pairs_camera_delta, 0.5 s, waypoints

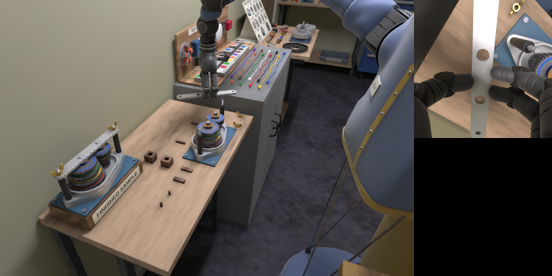R 0 -176 1145, -1 81 59, 21 57 -79, 20, tips 0 -24 160, 15 19 161, -15 19 161. Base. Camera 656, 0 -81 -58

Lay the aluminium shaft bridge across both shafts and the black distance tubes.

position x=+7 y=+14 z=-61 rotation rx=+0.0 ry=-17.1 rz=-12.4 grip=-15 thumb thumb_x=+0 thumb_y=+13 thumb_z=-7 index index_x=+0 index_y=-9 index_z=-5 middle middle_x=+0 middle_y=-8 middle_z=-5 | base forward=+0 left=+0 turn_left=+0.0
